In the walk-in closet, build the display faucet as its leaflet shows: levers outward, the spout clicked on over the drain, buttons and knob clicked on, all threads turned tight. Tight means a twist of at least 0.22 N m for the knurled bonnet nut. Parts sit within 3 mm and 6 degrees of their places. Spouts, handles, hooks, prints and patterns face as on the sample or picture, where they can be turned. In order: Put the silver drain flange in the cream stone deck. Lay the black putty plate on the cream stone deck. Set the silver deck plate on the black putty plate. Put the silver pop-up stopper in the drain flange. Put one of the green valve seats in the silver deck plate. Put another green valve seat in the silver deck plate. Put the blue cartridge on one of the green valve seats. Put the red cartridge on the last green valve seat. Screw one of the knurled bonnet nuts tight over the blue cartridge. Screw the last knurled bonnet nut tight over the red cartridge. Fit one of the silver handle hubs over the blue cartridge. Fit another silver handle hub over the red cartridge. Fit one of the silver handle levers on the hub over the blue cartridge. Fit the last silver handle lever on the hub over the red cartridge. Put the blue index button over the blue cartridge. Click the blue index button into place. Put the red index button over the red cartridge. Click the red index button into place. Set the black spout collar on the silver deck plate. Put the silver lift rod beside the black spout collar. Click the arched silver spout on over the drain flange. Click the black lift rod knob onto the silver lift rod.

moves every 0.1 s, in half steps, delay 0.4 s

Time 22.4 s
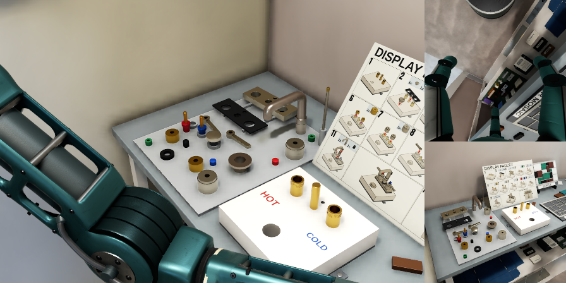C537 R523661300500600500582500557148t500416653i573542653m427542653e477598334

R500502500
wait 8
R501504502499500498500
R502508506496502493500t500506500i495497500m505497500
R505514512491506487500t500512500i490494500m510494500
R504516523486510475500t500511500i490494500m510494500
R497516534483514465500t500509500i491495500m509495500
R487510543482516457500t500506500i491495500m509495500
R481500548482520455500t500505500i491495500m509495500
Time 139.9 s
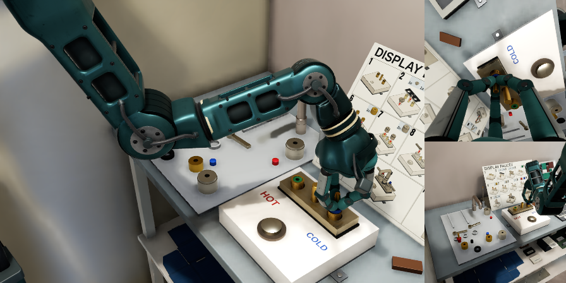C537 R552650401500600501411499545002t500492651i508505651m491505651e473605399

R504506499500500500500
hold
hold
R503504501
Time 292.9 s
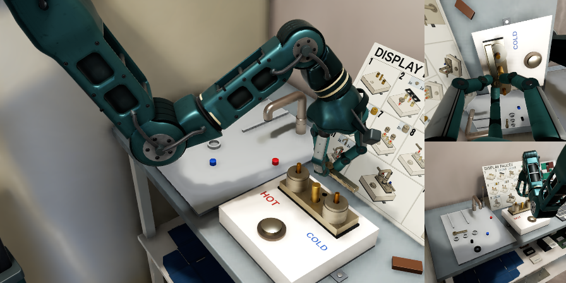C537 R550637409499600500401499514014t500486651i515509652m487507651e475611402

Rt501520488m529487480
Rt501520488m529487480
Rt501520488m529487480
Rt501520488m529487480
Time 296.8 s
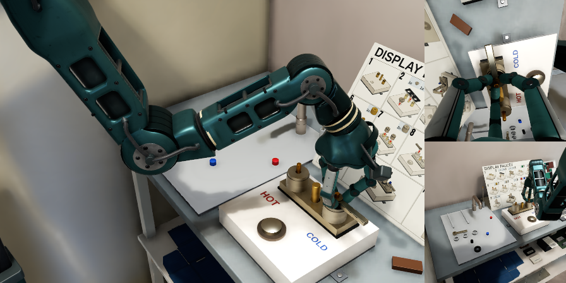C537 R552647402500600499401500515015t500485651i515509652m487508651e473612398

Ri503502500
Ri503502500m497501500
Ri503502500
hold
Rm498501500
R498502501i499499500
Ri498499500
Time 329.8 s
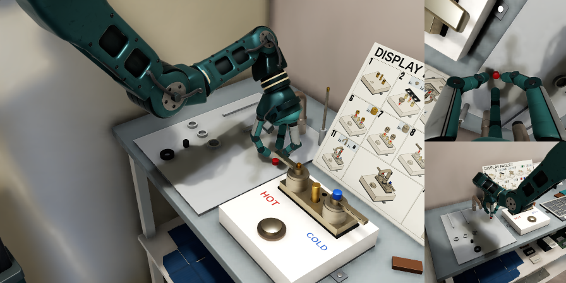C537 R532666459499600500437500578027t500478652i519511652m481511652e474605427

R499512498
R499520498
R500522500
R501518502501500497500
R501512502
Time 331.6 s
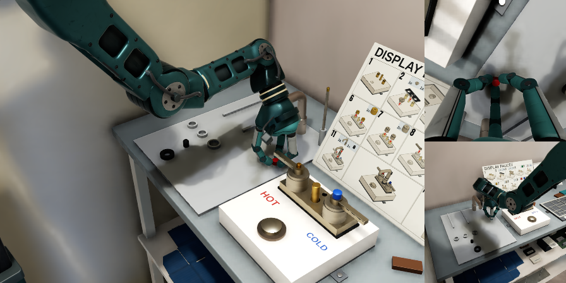C537 R532671459500600500437500578014t500486653i514508653m486508653e473605427

Ri482490488m518490488
Ri482490489
hold
hold
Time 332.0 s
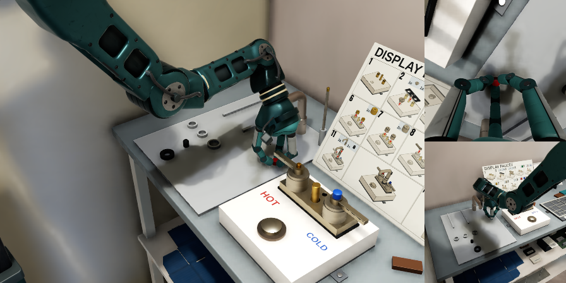C537 R532671459500600500437500578010t500488652i512507652m488507652e473605427

R500480500
R502454499
R503428493
R503412486
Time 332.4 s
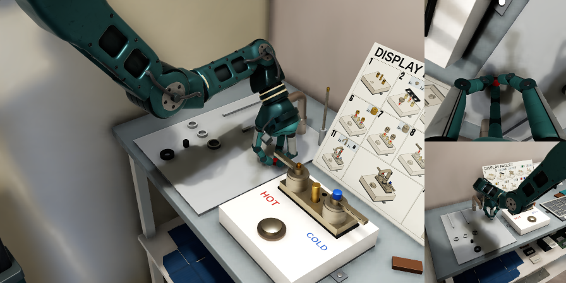C537 R532671459500600500437500578010t500488652i512507652m488507652e473605427

R507404474
R510406460
R513420444
R515436428
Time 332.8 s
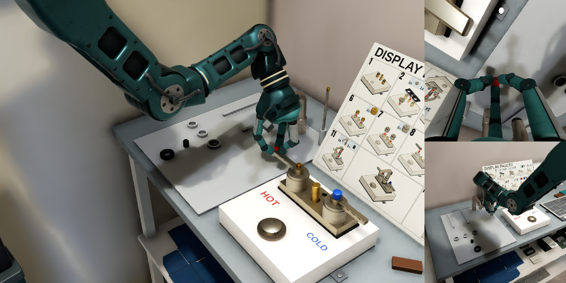C537 R532660458501600500437500578010t500488652i512507652m488507652e473606427

R518456410
R517472401
R514492400
R511506411
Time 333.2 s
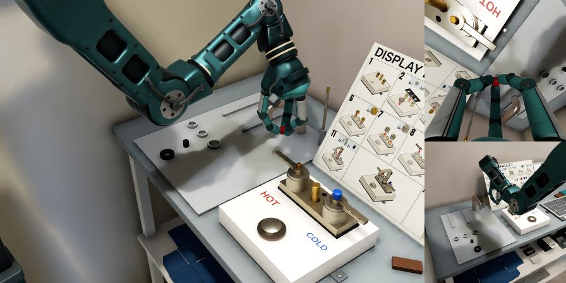C537 R534642449501600501437500578010t500488652i512507652m488507652e474606424

R508518435500500500500
R504524462
R502520484
hold
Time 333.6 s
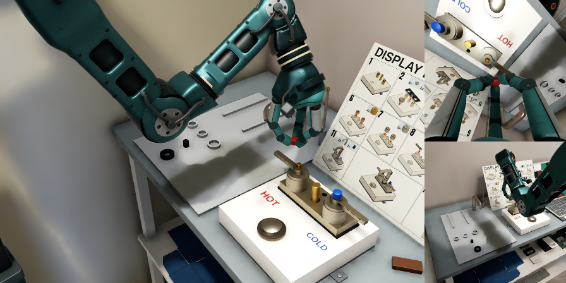C537 R537637430500600501437500578010t500488652i512507652m488507652e474609415

hold
R500502500
hold
hold
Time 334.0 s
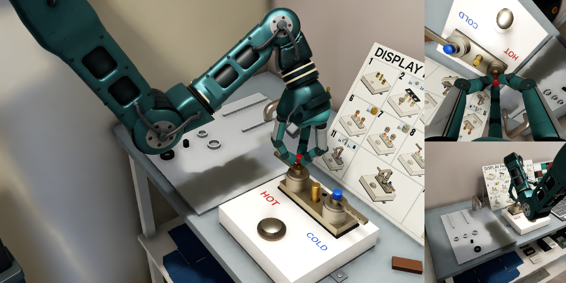C537 R538640423500600501437499578010t500488652i512507652m488507652e472611410

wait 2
R501504502
R501508502
R500510500
R500510500
R500510500
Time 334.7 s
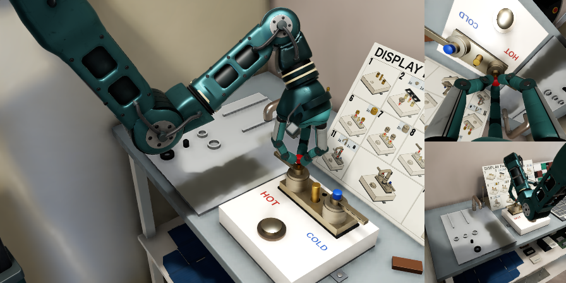C537 R538640423500600501437500578010t500488652i512507652m488507652e472611410

R500512500
R500514500
R500514500
hold
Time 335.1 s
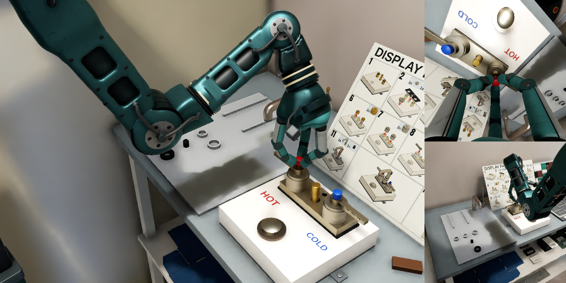C537 R538642423500600501437500578010t500488652i512507652m488507652e472611410

hold
hold
Rt500507497i491495495m509495495
Rt500499500i499500500m501500500
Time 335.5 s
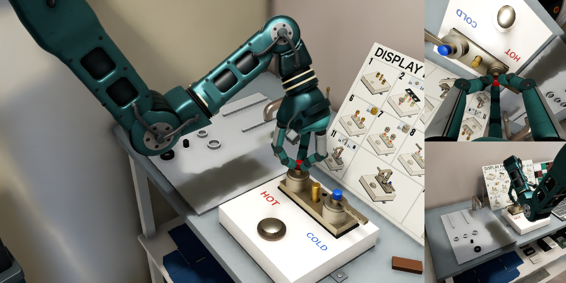C537 R538644423500600501437500578010t500488652i512507652m488507652e471611410

Ri501500500m499500500
Rt500498500i501501500m499501500
Rt500498500i502501500m499501500
Rt500498500i502501500m498501500
Rt500495500i504502500m496503500
Rt500495500m497502500
hold
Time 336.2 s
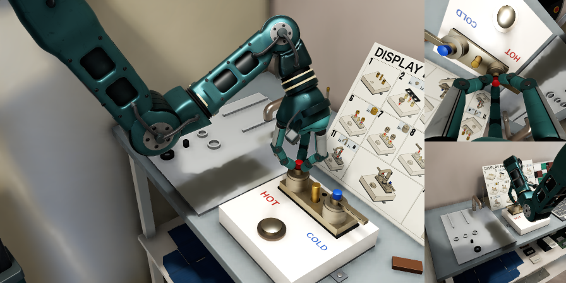C537 R538644423500600501437500578014t500486652i514508652m486508652e471611410

hold
hold
R502498499
R500492500
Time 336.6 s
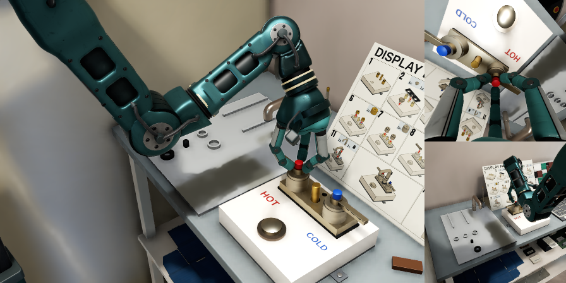C537 R538644423500600501437500578022t500481652i517510652m483510652e471612410

R500484500
R500484500
R500488500
R500494500
hold
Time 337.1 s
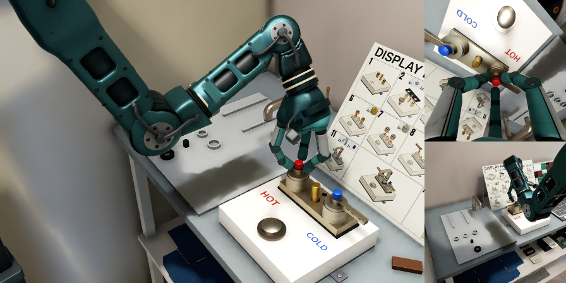C537 R538643423500600501437500578024t500480652i518510652m482510652e471611410

hold
Rt500502500i498499500m502499500
Rt500505500i496498500m504498500
hold
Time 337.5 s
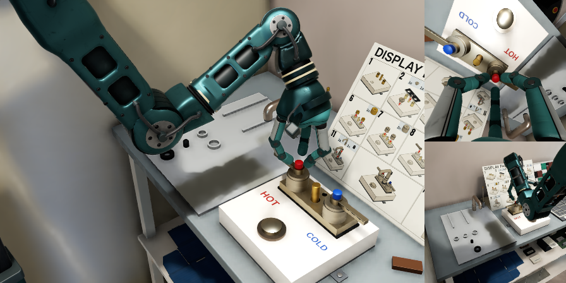C537 R538640423500600501437500578024t500480652i518510652m482510652e472611410

Rt500505500i496498500m504498500
Rt500504500i496498500m504498500
Rt500504500i496498500m504498500
Rt500504500i496497500m504497500
Rt500504500i496497500m504497500
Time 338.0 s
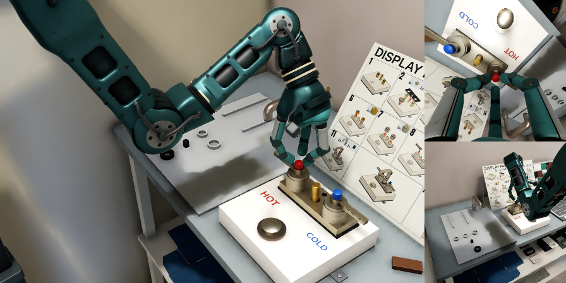C537 R538640423500600501437500578017t500484652i515509652m485509652e472611410

Rt500505500i496497500m504497500
Rt500505500i495497500m505497500
Rt500505500i495497500
Rt500504498i494497497m506497497
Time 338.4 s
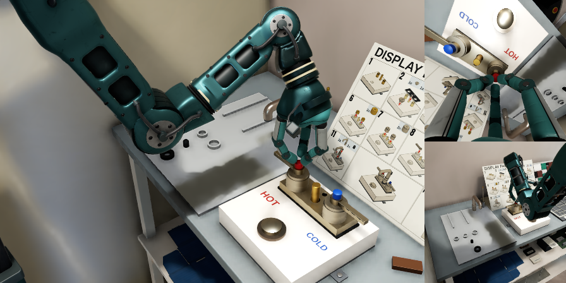C537 R538640423500600501437500578008t500489652i511506653m489506653e472611410

Rt500505497i493496496m507496496
Rt500506497i493496496m507496496
hold
hold
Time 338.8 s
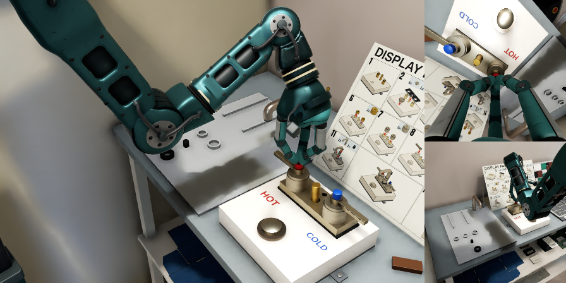C537 R538640423500600501437500578000t500492654i507504654m493504654e472611410

R500506500
R500510500
R500512500
R500516500
R500520500
R500526500t500505498
R503530501i494497497
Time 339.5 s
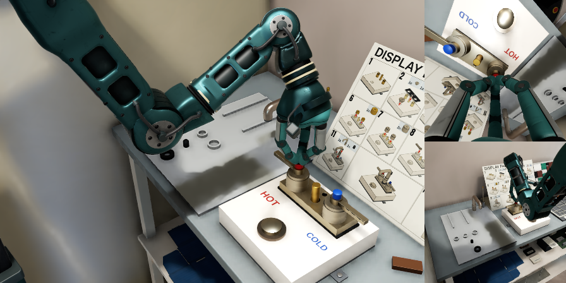C537 R538640423501600501437500578000t500493653i507504653m493504653e472611410

R502534499
R502536499
R502540499t500504497
R507506503498500501500
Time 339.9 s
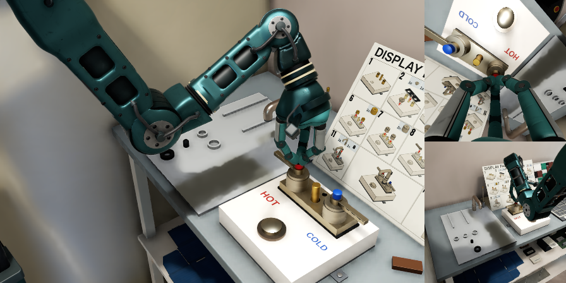C537 R538641423501600501437500578000t500493653i507504653m493504653e472611410

Rm506497498
R508508502500500500500
hold
hold
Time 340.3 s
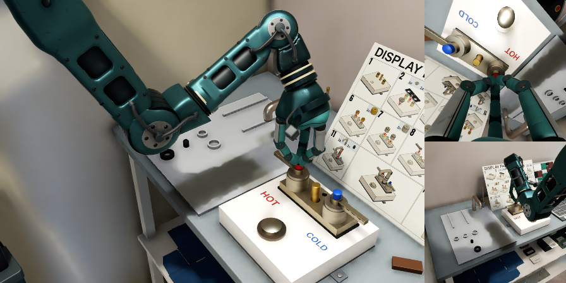C537 R538641423502600502437500578000t500493653i507504652m493504653e472611410

hold
R506502501
R506496501m505497497
R503496501t500504498
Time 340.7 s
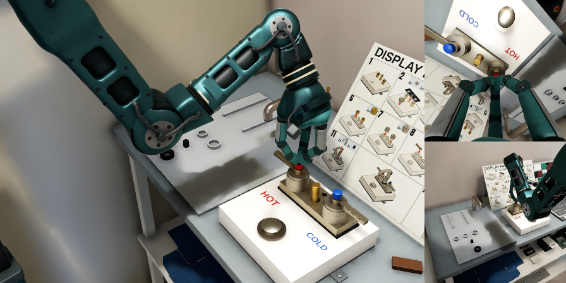C537 R538641423501600501437500578000t500492653i507504653m493504653e472611410

R500498500
hold
hold
hold
